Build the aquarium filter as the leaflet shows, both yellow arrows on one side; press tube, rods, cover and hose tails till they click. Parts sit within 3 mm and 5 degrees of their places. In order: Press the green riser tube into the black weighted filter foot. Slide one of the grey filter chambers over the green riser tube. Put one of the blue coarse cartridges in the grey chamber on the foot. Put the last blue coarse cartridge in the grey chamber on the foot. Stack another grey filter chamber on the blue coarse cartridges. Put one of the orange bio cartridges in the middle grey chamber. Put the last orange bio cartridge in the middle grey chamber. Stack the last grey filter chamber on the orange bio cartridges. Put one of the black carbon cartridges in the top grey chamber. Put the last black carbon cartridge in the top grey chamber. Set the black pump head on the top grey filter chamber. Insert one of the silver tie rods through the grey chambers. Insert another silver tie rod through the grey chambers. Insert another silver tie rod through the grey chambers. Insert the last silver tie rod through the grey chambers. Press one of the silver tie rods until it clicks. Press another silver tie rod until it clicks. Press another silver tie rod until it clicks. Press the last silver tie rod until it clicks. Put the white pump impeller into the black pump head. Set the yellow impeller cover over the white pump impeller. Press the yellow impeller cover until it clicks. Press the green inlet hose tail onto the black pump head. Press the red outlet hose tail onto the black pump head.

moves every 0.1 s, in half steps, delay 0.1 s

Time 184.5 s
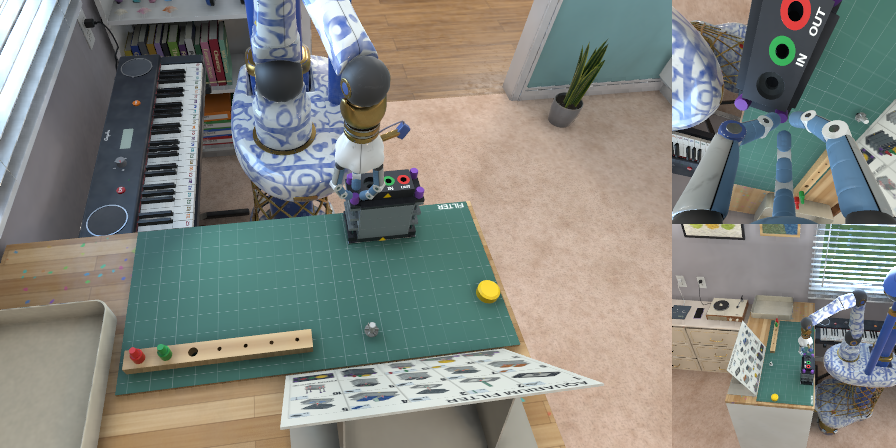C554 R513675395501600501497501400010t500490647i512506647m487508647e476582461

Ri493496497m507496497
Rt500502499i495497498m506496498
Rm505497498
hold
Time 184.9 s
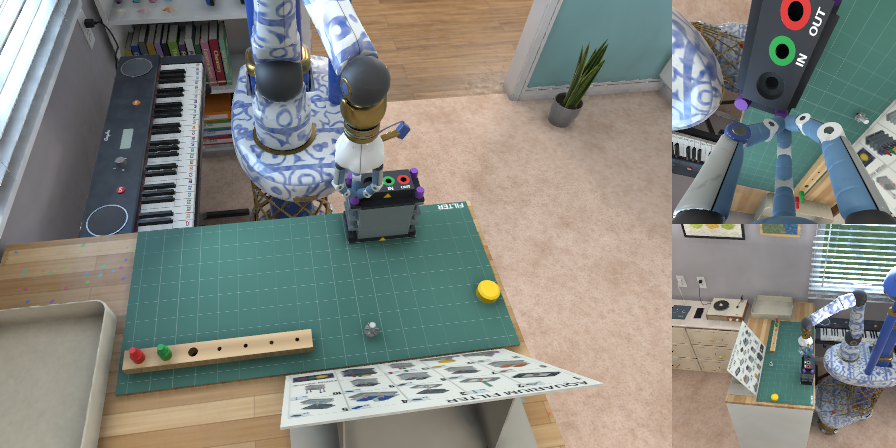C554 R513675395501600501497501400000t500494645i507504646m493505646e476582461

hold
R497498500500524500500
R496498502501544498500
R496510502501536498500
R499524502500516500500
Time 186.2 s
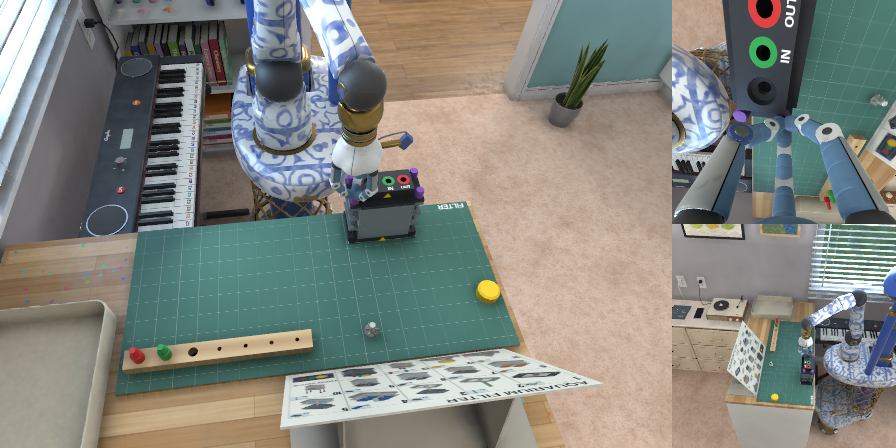C554 R512676396502600501470502405000t500494647i505503646m492504646e476582464

R493494561500534500500t500503498i496497497
R492510555502532501500t500502497i498498497
R495520532502520501500t500502498
R500526510i497498498
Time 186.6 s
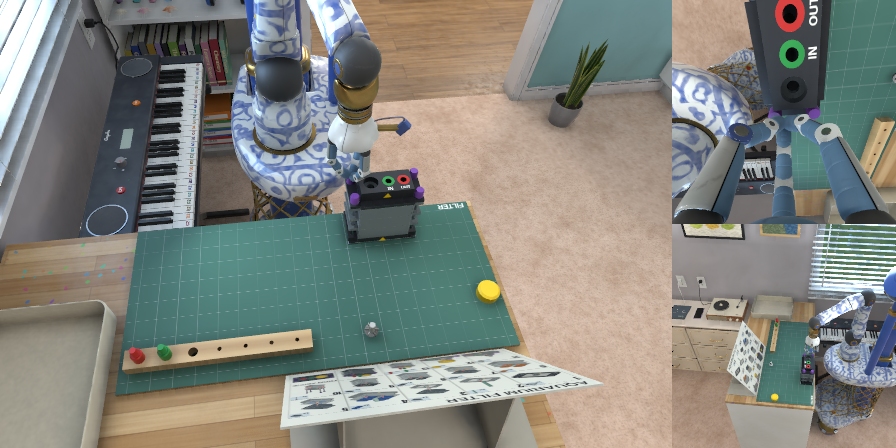C554 R510676408502600501448501414000t500493646i507504646m493504646e475581474

R500528500
R498528499t500503499i496497498
R498528499t500505498i493495497m505497497
R500524497t500506497i491493495m508495495
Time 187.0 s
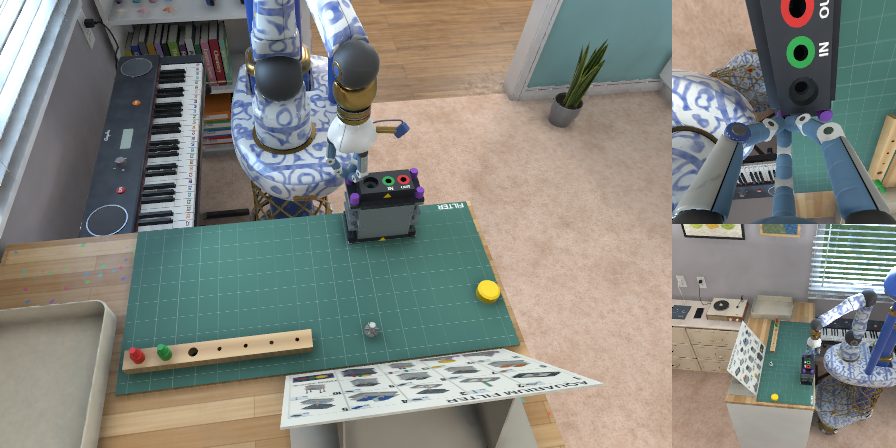C554 R511678408502600500448501415000t500494645i507505645m493505646e475581473

R500504497t500508497i488491494m511492493
R504480498502502501500t500509497i486489493m514490491
R526466503500514500500t500507497i492494496m513491492
R552466508500530500500t500504498i496497497m506496497
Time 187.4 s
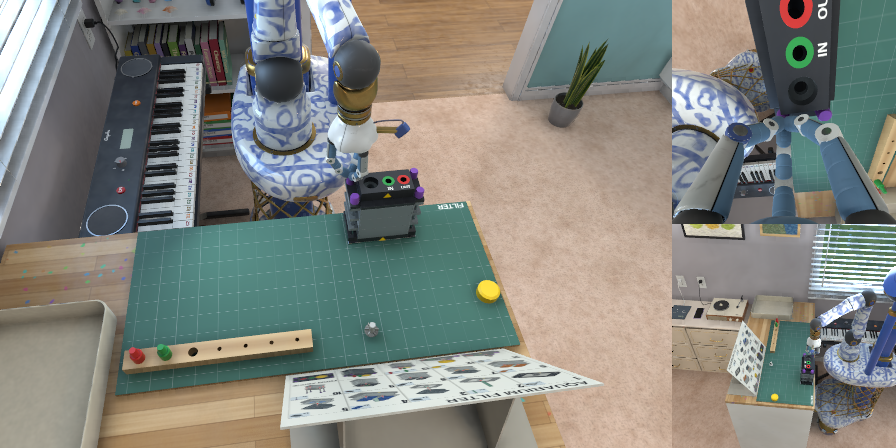C554 R512675408502600501446502416000t500493646i506503646m493503646e475581474

R577480510500550500500t500503498i497499497m504498498
R591494508500566500500t500503498i497499497m503499498
R595500512500574500500i497498498
R594504511500572500500i497498498
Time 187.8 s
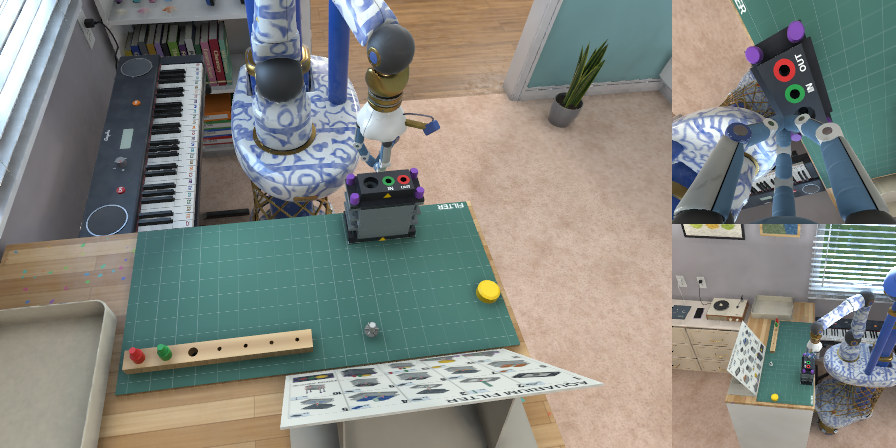C554 R529672410501600501417501444000t500493646i507504646m493504646e478582466

R577514510500552497500
R553526507500530497500
R528530504
R510528500500504500500
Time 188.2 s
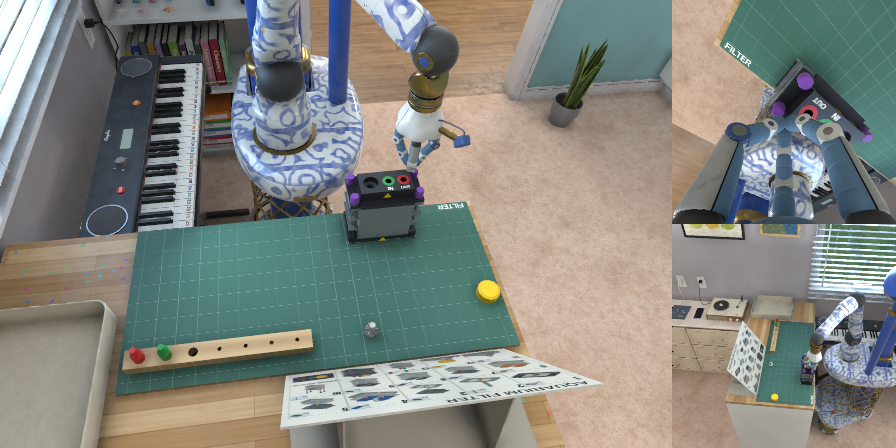C554 R543676412501600501403501474000t500493646i507504646m493504646e482583456

R500526500
R498526499i496497498m505497498
R500526500i493495497m508496497
R500524500t500505498i490494496m511494496
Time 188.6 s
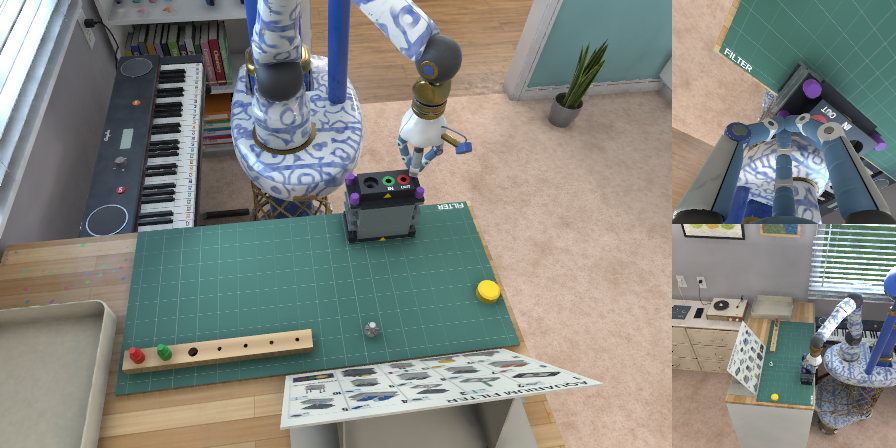C554 R544678412501600500403501475000t500493646i507504645m493504645e482583455

R498504499t500507496i487492494m514492494
R499484494501502498500t500509495i485491493m516492493
R504476472501516498500t500505497i489493494m511494494
R504476450500532500500t500504498i495498496m505498496
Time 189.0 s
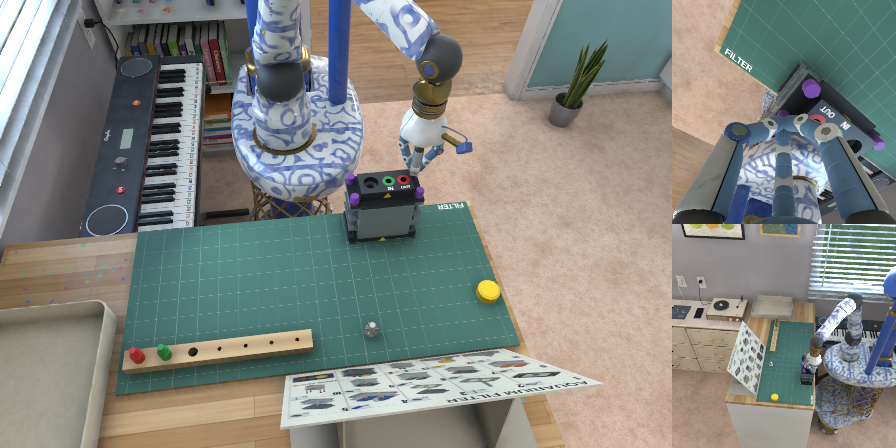C554 R544676411502600501403502477000t500492646i506503646m494503647e482583455

R507494439500536500500t500504498i497499497m503499497e506512451
R508510445500532500500i497500498m503500498
R503522467500520500500i497499498m503499498
R502526488
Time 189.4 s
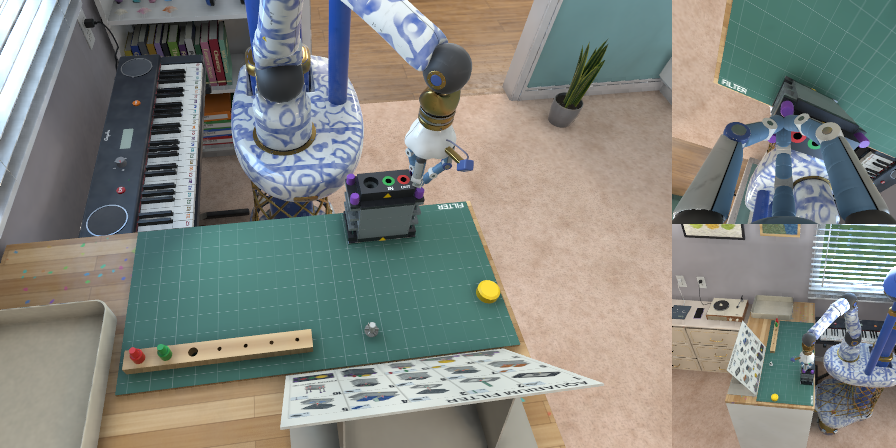C554 R545676399502600501400502502000t500492646i507504646m493504646e484586445

R500526500
R499526502i496498498m504498498
R500526500i493497497m506497498
R500522500t500505498i489495495m508496497
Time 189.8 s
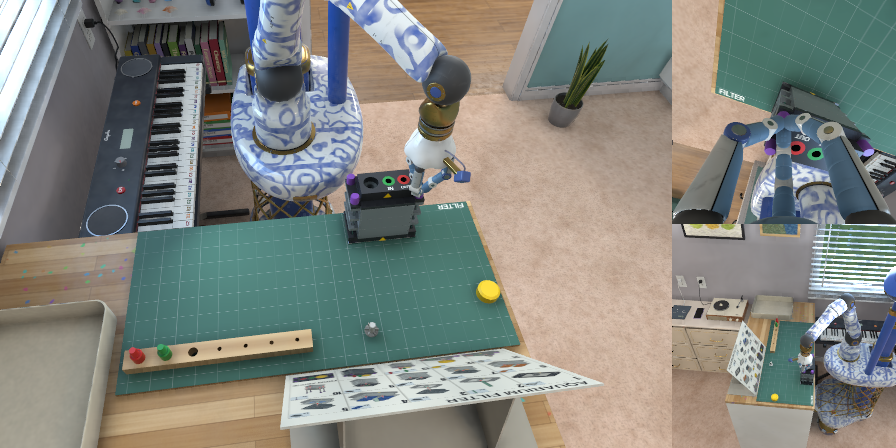C554 R545678399502600501400502503000t500493646i508504645m494503644e484586444

R500508500t500507497i486494494m511495497
R500492500t500510495i483493492m513495496
R500480500t500508497i481492490m515494495
R500472500t500504498i490495494m508497496
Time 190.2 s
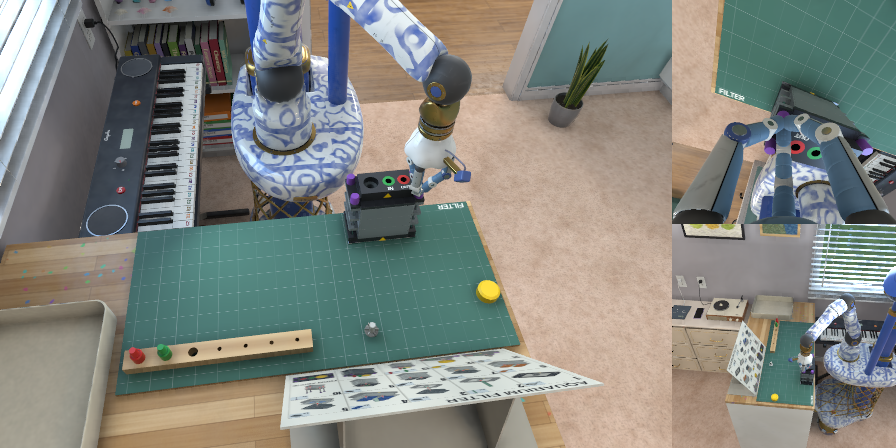C554 R545677399502600501400502503000t500493646i506503646m494503647e484586446

R499480502i495498497m504498497
Rt500504498i497499497m503499497
Rt500504498i497499497m503499497
hold
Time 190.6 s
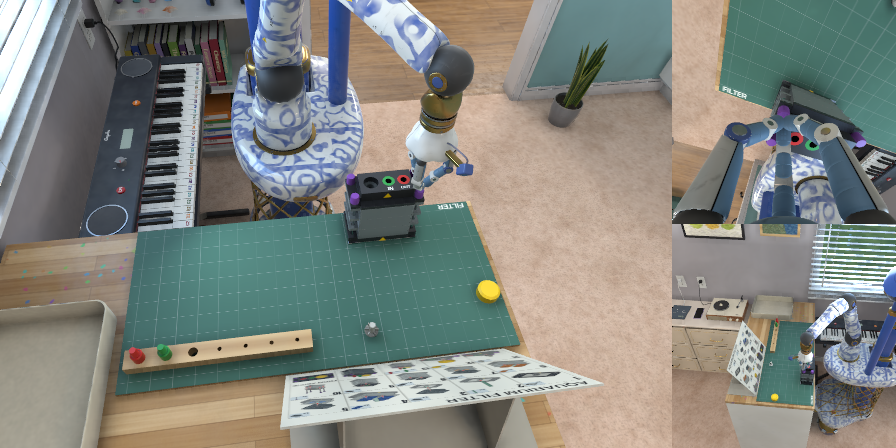C554 R545674399502600501400502503000t500492647i507504646m493504646e483586446

R500496497t500497500i503502500m497502500
R496482489t500491500i507504501m492505501
R490468477t500486500i512507501m488507501
R477474446t500488500m489506500
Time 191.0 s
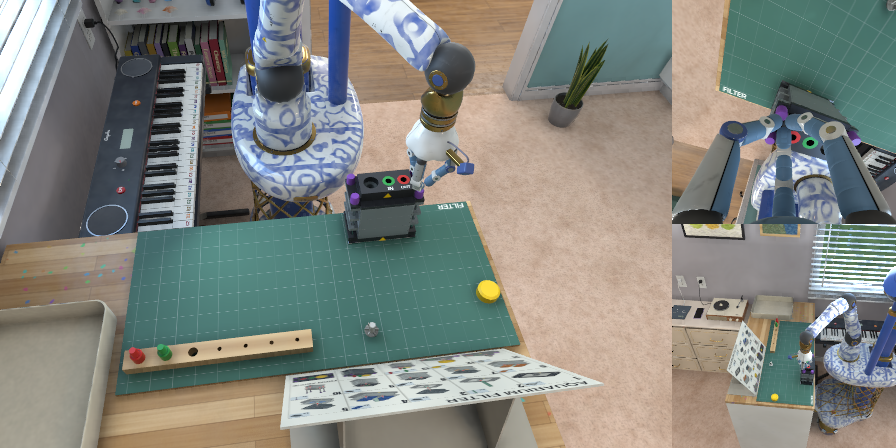C554 R544670396502600501400502503015t500484646i513508646m487508647e483586446

R463492415i507504500m493504500
R453512392
R451526385499498502500
R451538385
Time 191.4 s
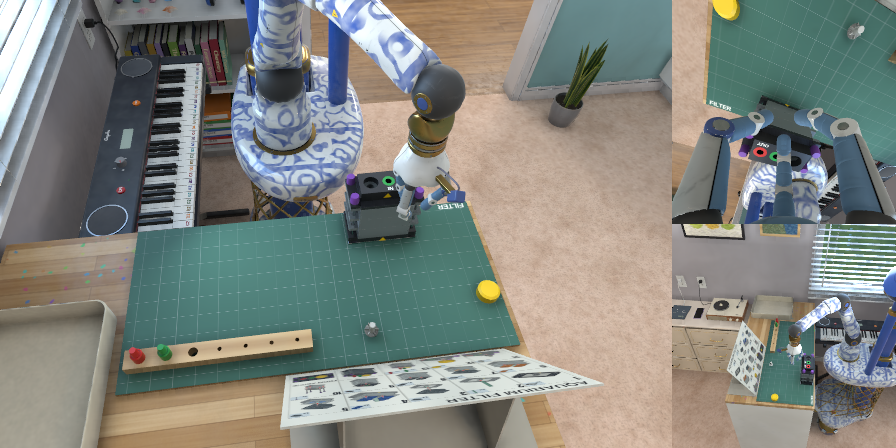C554 R535671375501600501400501502030t500477646i519511646m480511647e482590434

R453544386e492544420
R453552389497498500500
R453560392
R461570405
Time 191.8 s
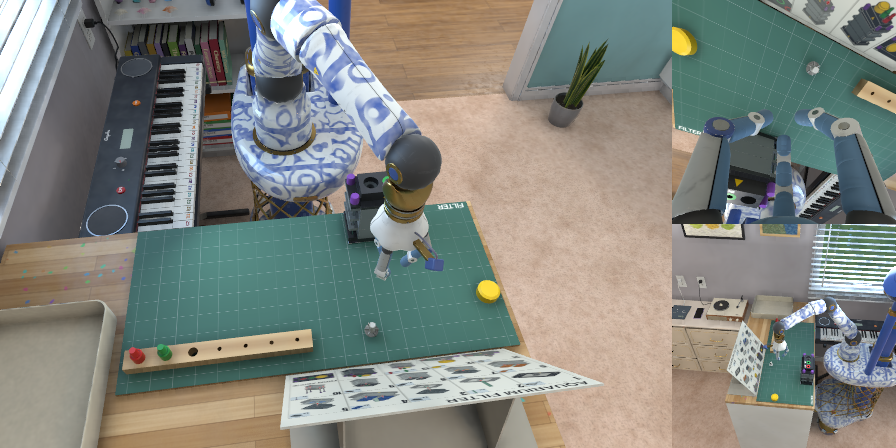C554 R525682351501600501400501501030t500477646i520512646m480511647e481601417

R468576424
R479570453497498500500
R492556478
R498534493
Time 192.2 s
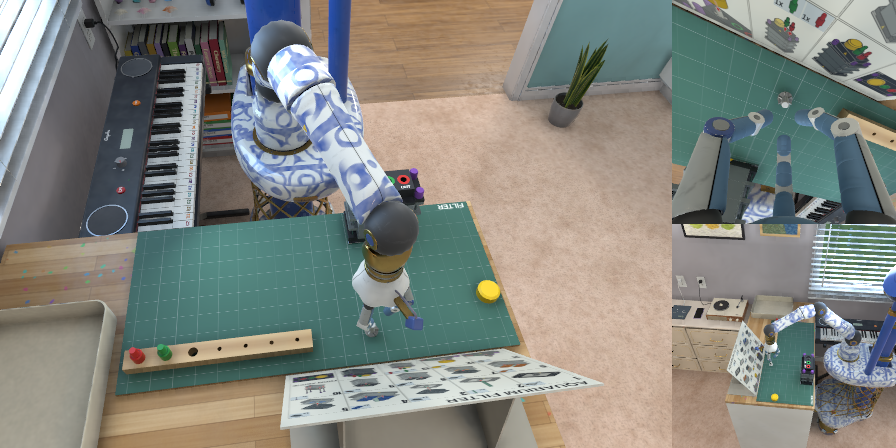C554 R520697340501600501400501500030t500477646i520512646m480511647e481610407

R501518498
R502510501
R502506501
R500502500
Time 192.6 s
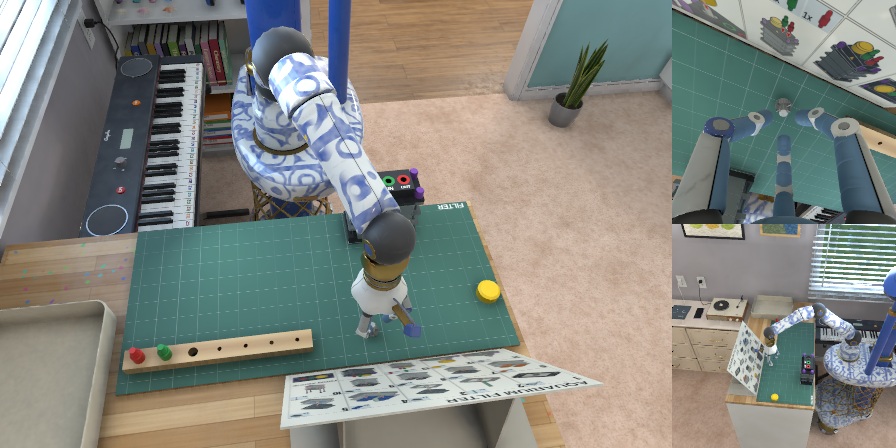C554 R520700339501600500400501500030t500477646i520512646m480511647e482611407

hold
hold
R500518503
R500534503502500501500
R502534501e497514488
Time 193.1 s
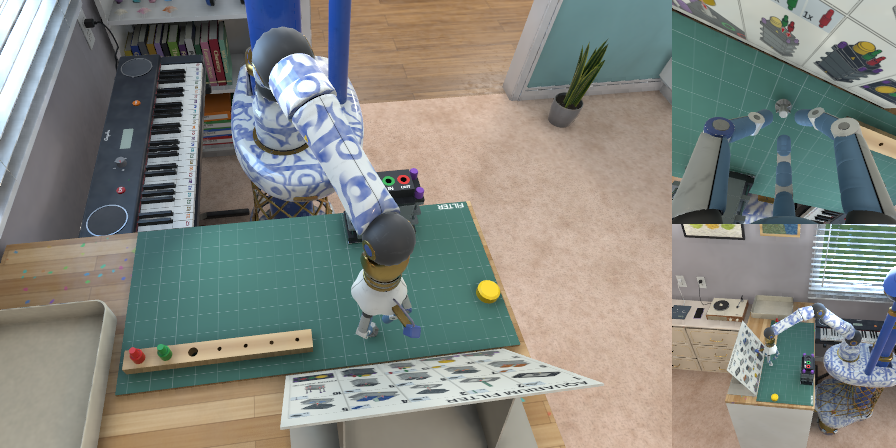C554 R520703340501600500400501500030t500477646i520512646m480511647e482612406

R500524500
R499520502
R500516500
R500510500
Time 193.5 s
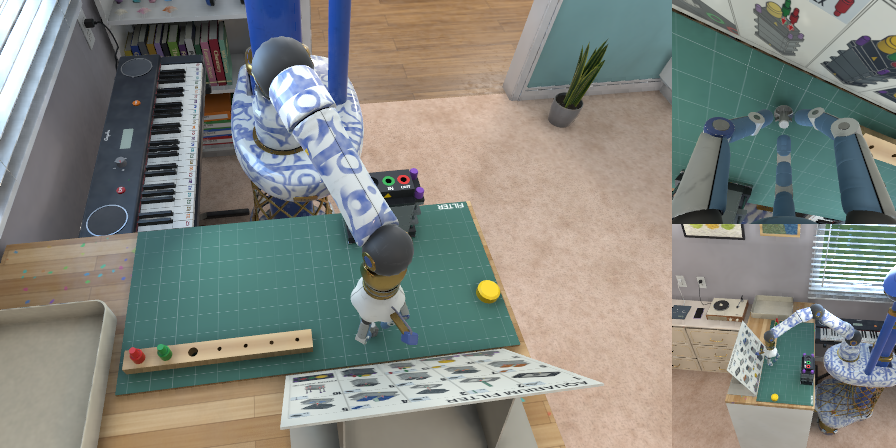C554 R520708340500600501400500500030t500477646i520512646m480511647e482614404

R500502500
hold
hold
Rt500502500i498499500m502499500
Rt500505500i496498500m504498500
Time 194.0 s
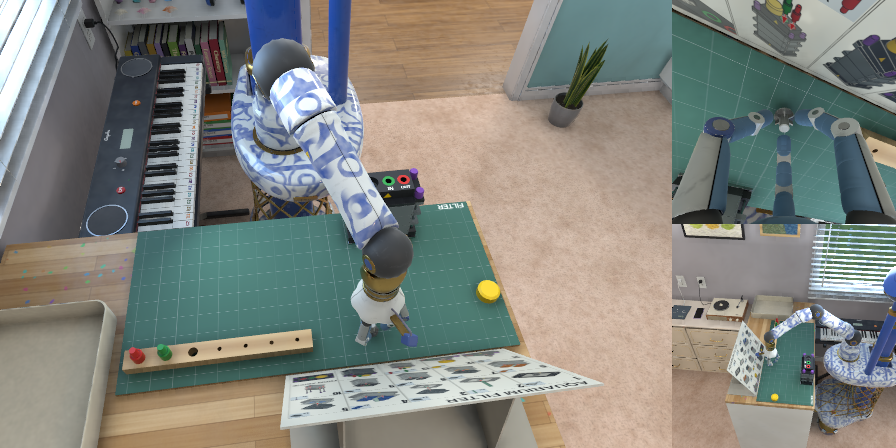C554 R520709340500600501400500500029t500477646i519511646m480511647e482614404

Ri496498500m504498500
Rt500505500i496497500m504498500
Rt500505500i496497500m504497500
Rt500505500i496497500m504497500
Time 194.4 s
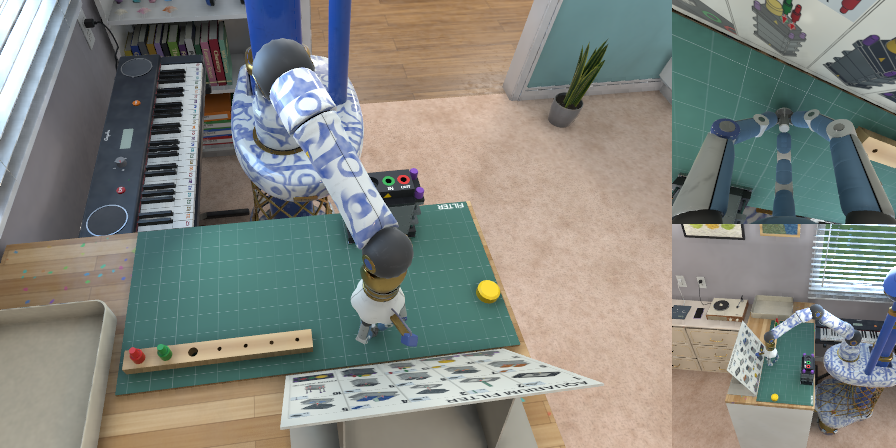C554 R520709340500600501400500500018t500484646i515508647m485509647e482614404

Rt500505500i496498500m505497500
Rt500505500i495498500m505498500
Rt500505500i495498500m505498500
Rt500502499i497498498m503498498
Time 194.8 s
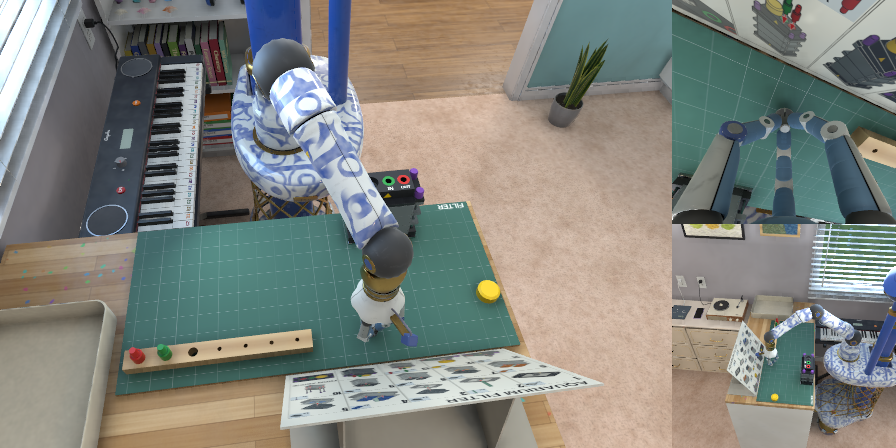C554 R520709340500600501400500500009t500489647i511507648m489507648e482614404

Rt500505497i492495495m508495495
Rt500509494i487492491m513492491
R500496500t500510494i486493491m514492491
R500478500i487493492
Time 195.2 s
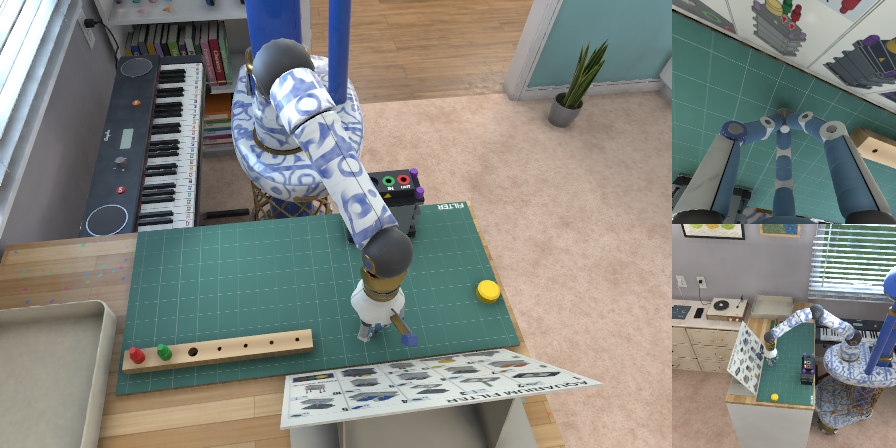C554 R520709340500600501400500500007t500489646i510505646m490505646e482614404

R500454503m513493492
R499426514
R499406530
R499400553
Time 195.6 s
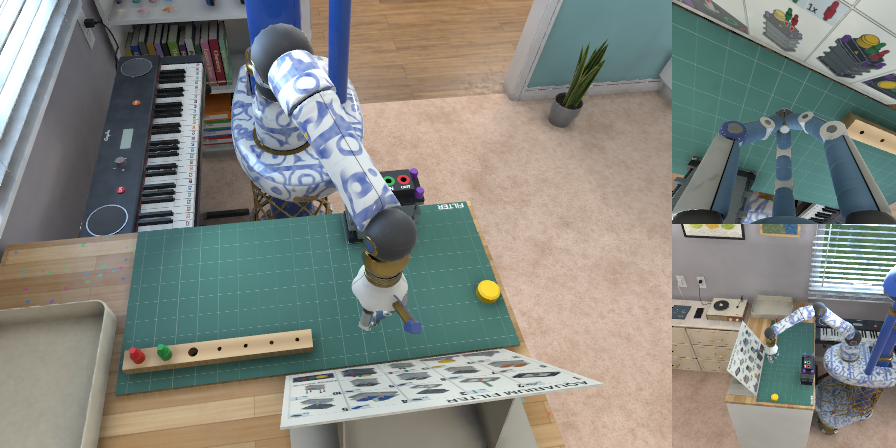C554 R520694343501600500400501500007t500490646i510505646m490505646e481607410

R501406572
R502418591e482436580
R500430602
R500442610
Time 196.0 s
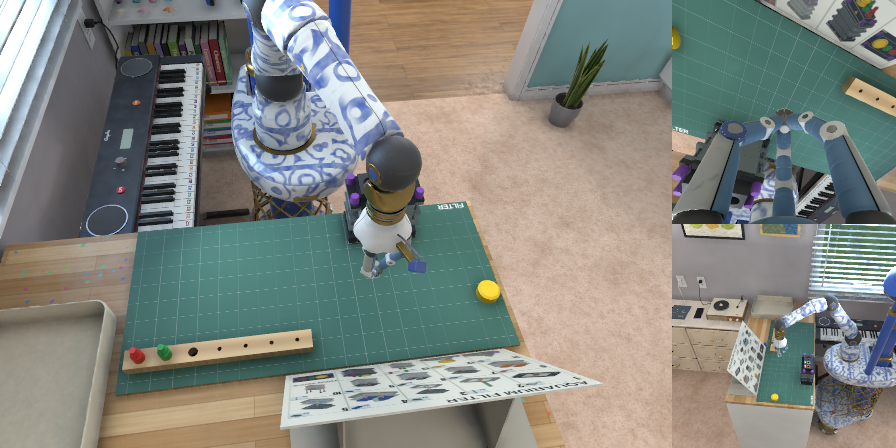C554 R520676361501600500400501500007t500490646i510505646m490505646e478593428

R502450614
R501456618
R499462617
R500470612
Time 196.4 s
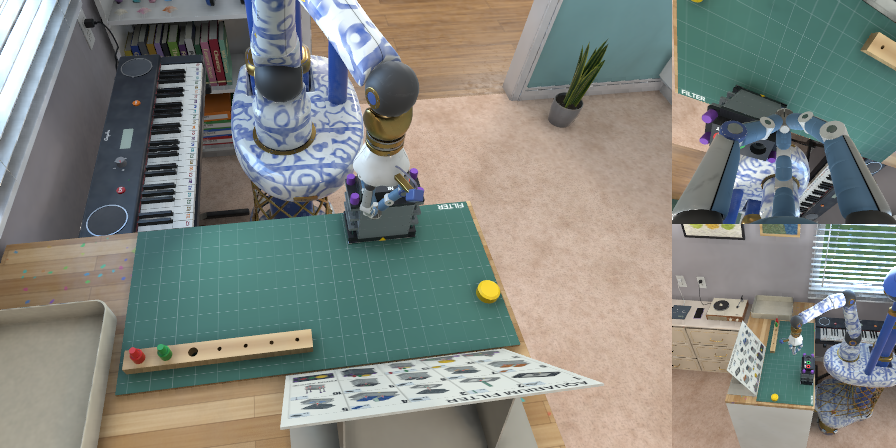C554 R521666386501600499400501500007t500490646i510505646m490505646e477583452

R502480601
R500498574
R500514546
R499518520
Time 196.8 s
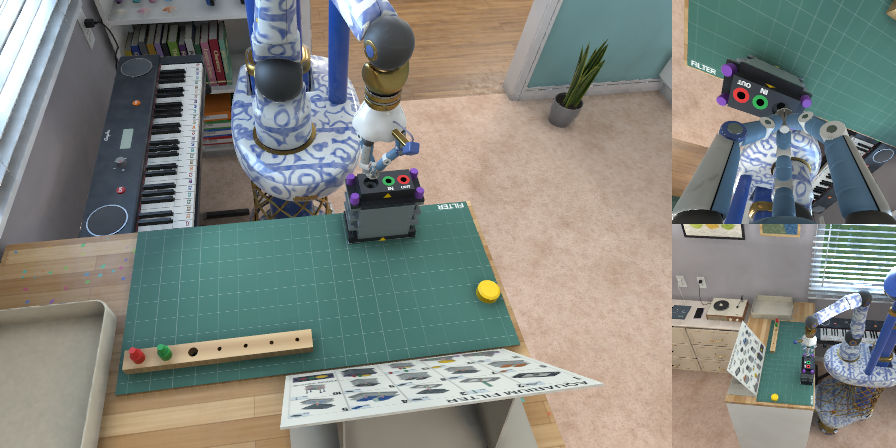C554 R521665402501600500400501500007t500490646i510505646m490505646e477581468

R499516507
R500512503
R500506500
hold
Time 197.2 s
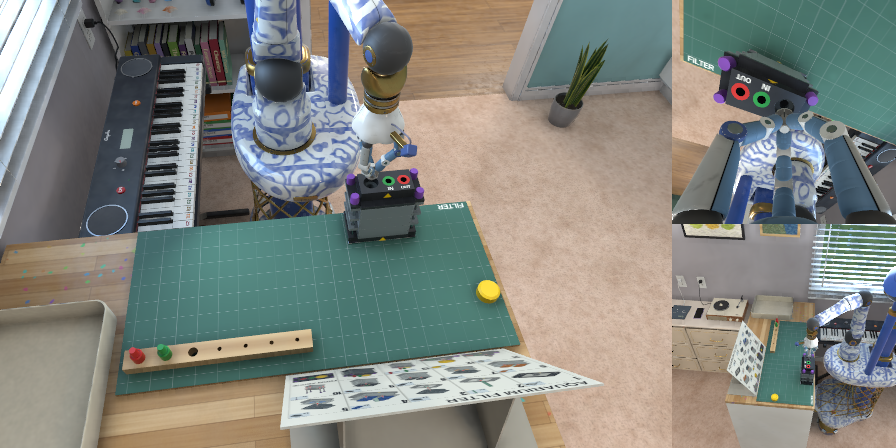C554 R521668403501600501400501500007t500490646i510505646m490505646e477581468

hold
R500500500
hold
R500502500
R501510498502500501500
R502520497502500504500
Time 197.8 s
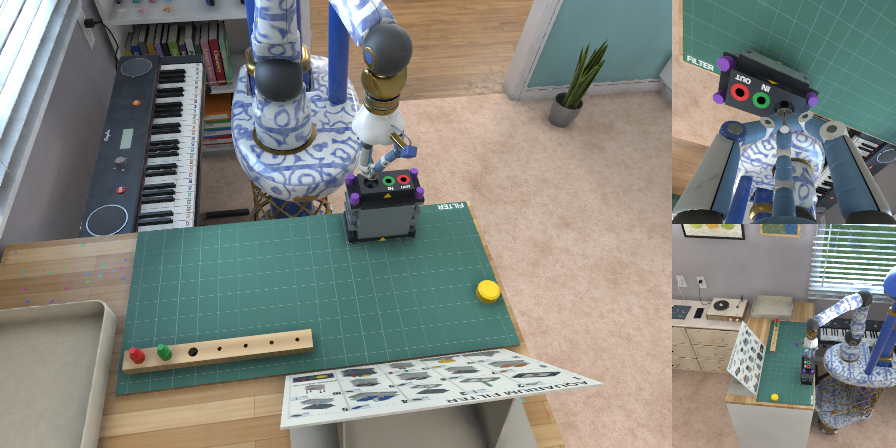C554 R521669403500600501400500500007t500490646i510505646m490505646e477581467

R502526497
R500526500
R499524502
R500522500
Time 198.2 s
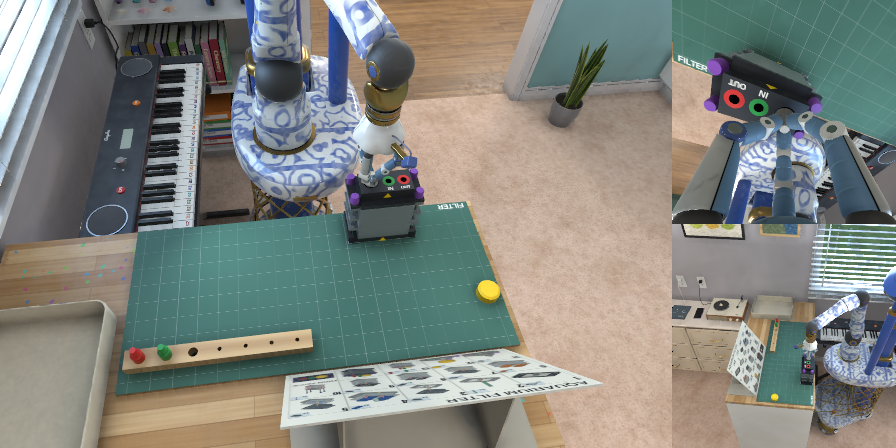C554 R521674403499600502400499500007t500490646i510505646m490505646e477582463

hold
R498504499
R498500499
hold
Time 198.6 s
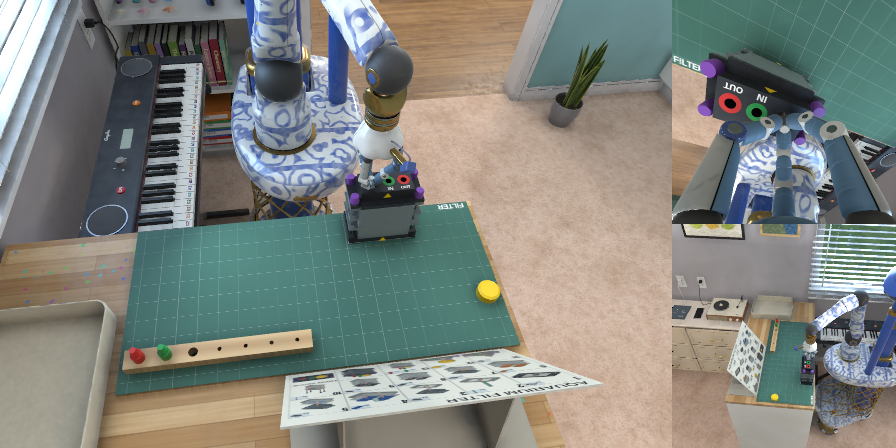C554 R521676403499600502400499500007t500490646i510505646m490505646e477582463

hold
Ri486494492
Rt500496499i503502500m497502500
hold
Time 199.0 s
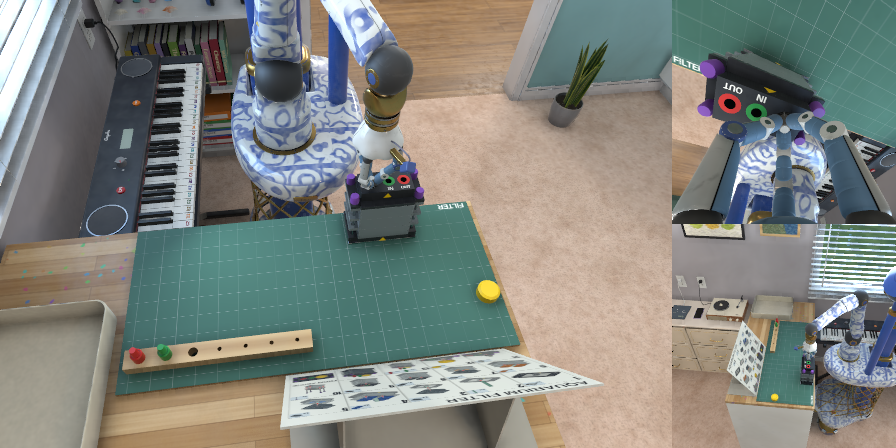C554 R521676403499600502400499500008t500489645i511506646m489506646e477582463

Rt500496500m497502500
Rt500495500i503501500m497502500
Rt500493501i503502500m497502500
Rt500495501i504502500m496502500
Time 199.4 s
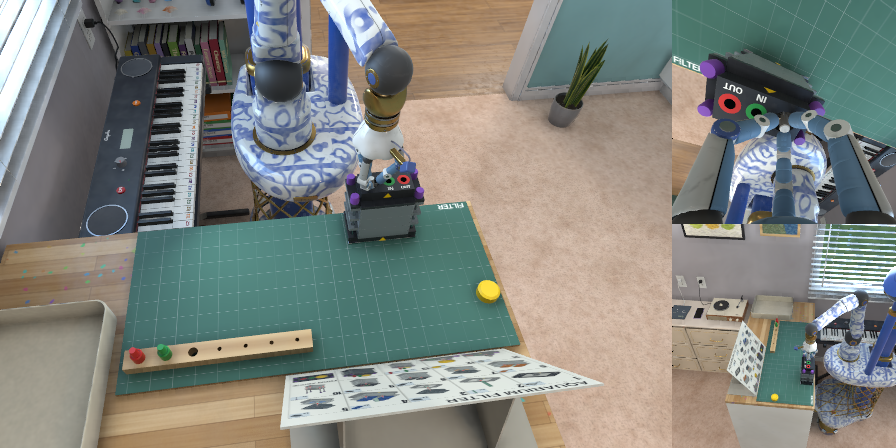C554 R521676403499600502400499500018t500482645i514508646m485508646e477582463

Ri504503500m496502500
Rt500499501i503502501m497502501
hold
hold
R503476500t500493500i505503500m495503500
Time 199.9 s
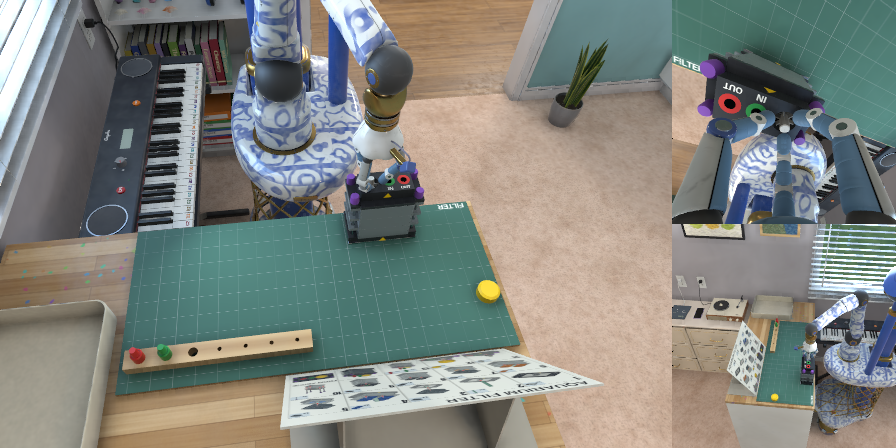C554 R521676403499600502400499500026t500479646i518510647m482510647e477582463

R511454493t500485500i510506500m490506500
R534458476t500484500i513508500m486508500
R562474457i510506500
R588498437
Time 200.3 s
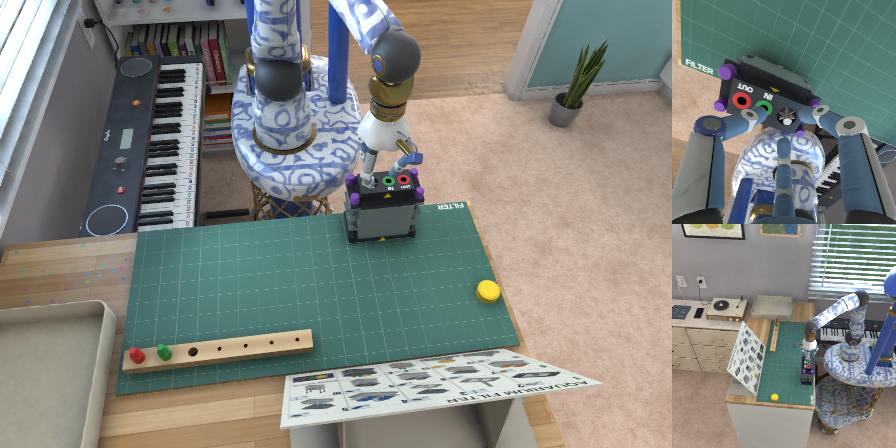C554 R526668399499600501400499500053t500464647i529516647m471517647e478583456

R603520428500500497500t500499500
R608536425
R608542425497500498500e559566386
R607548426
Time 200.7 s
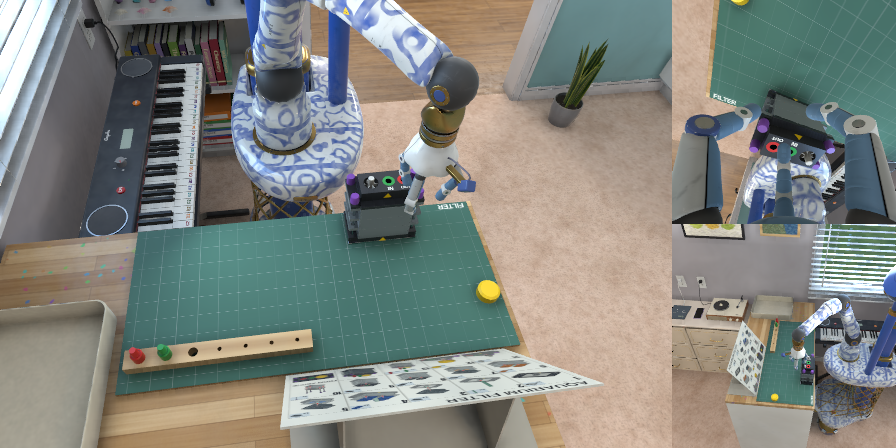C554 R548673384499600502400499500060t500462647i532519647m467519647e489594429

R603554428
R600562431497500498500
R595570435
R582582442498500496500
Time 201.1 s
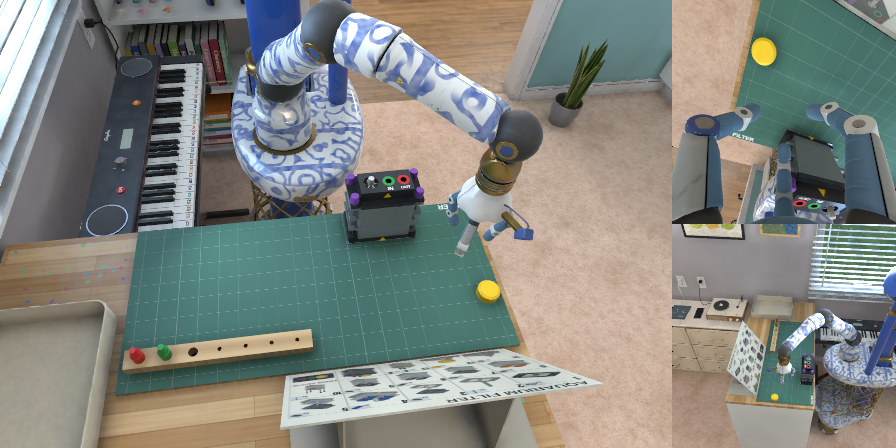C554 R570685369499600502400499500060t500462647i532519647m467519647e508615414

R564590454
R540578473497500498500
R519558489
R507536495
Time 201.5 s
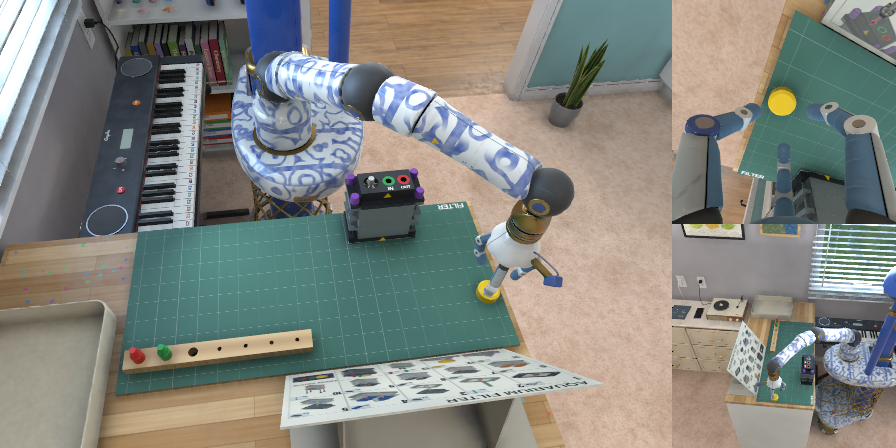C554 R582702360500600502400500500060t500462647i532519647m467519647e518630409

R501520498
R500510500498500499500
R500504500
hold
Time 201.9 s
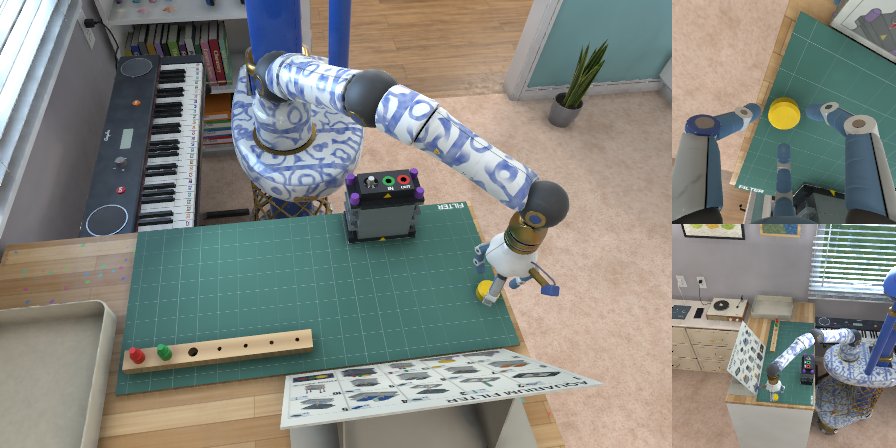C554 R582707360500600501400500500060t500462647i532519647m467519647e518631409

hold
hold
R498514503
R496528505500498500500
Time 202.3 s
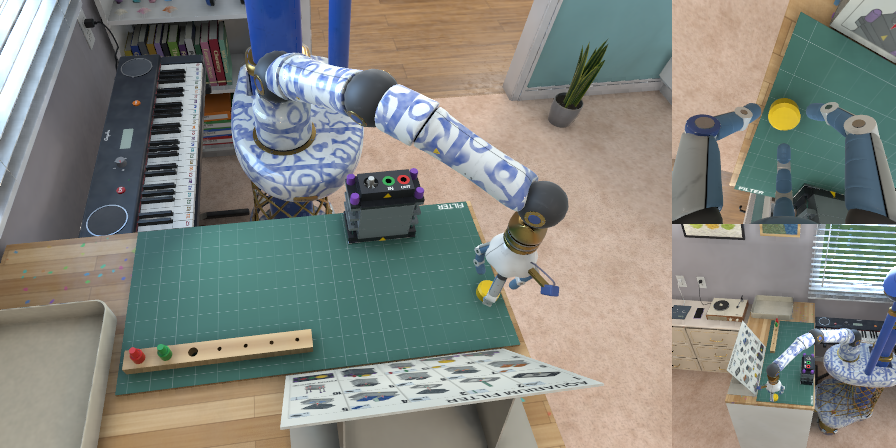C554 R582708360500600500400500500060t500462647i532519647m467519647e518631409

R498526503e492506491
R499520502
R500516500
R500514500
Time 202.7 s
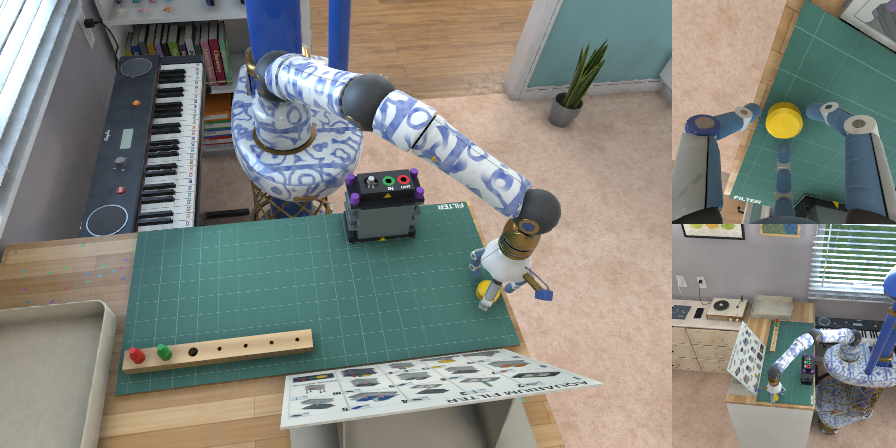C554 R582713361500600501400500499060t500462647i532519647m467519647e517632407

R500508500
hold
R499500502
hold
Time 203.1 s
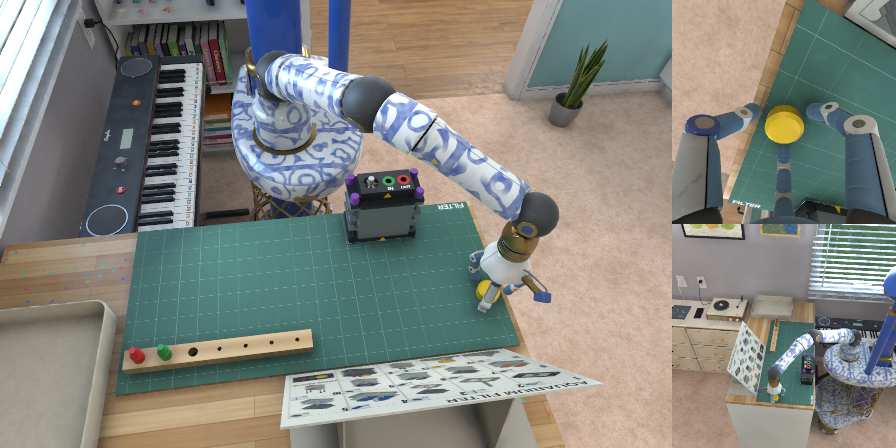C554 R582714361500600500400500499060t500462647i532519647m467519647e517633407

hold
Rt500503500i497499500m503498500
Rt500505500i495497500m505497500
Rt500505500
Rt500505500i495497500m505497500
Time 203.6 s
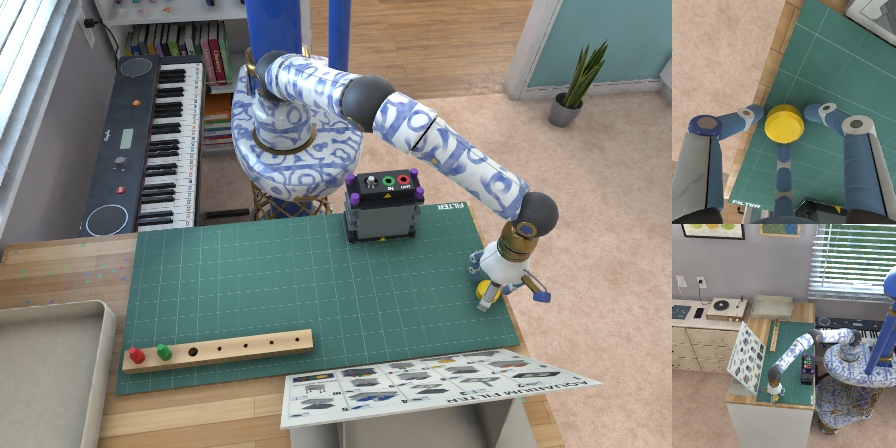C554 R581714361500600500400500499051t500466647i529517647m471517647e517633407

Rt500505500i495497500m505497500
Rt500505500i495497500m505497500
Rt500505500i495497500m505497500
Rt500501500i499499500m501499500
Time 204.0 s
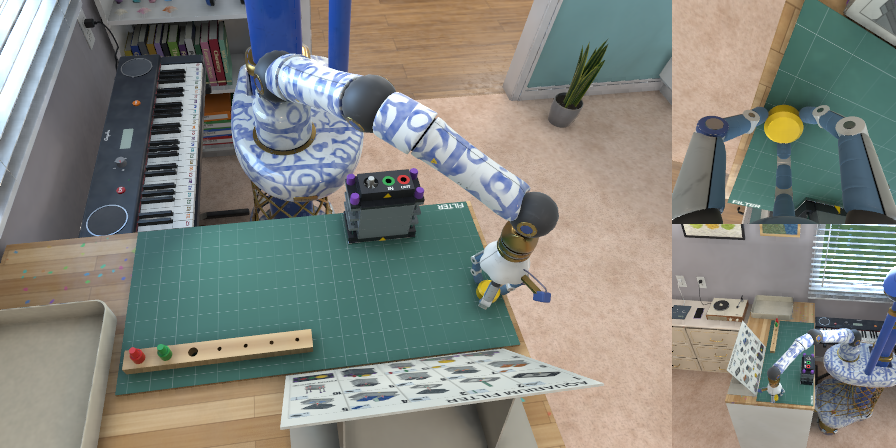C554 R581714361500600500400500499041t500472647i524514647m475514647e517633407

Rt500504498i494497497m506497497
Rt500508497i489494495m512494495
R500496500t500511496i485492494m515492494
R500472500i486492494
R496444502
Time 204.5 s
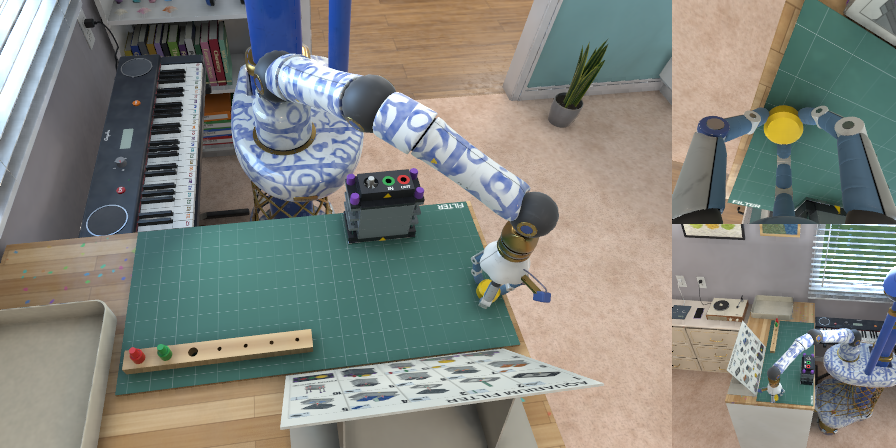C554 R581713361500600501400500499038t500473646i523513646m477513646e517632408

R484414510m513493494
R468392521
R447388537
R429398548
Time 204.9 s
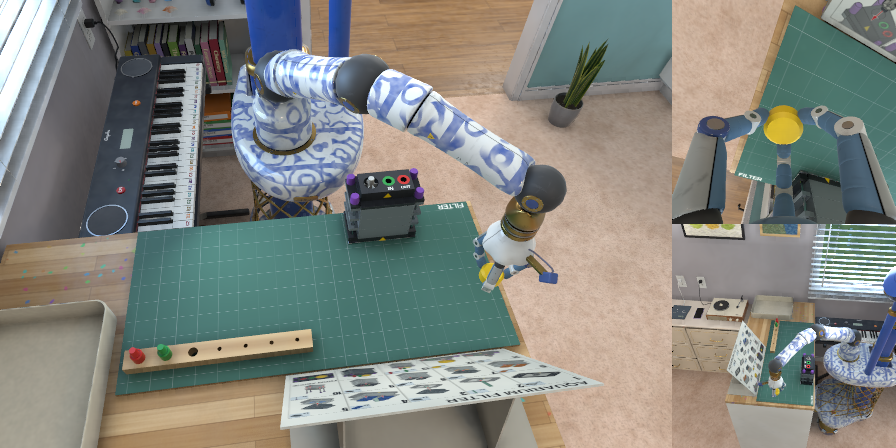C554 R577694364501600500400501499038t500473646i523513646m477513646e509616413

R413412558e412400550
R404426567e409406563
R397440572e414414580
R394448576502500501500e421424596
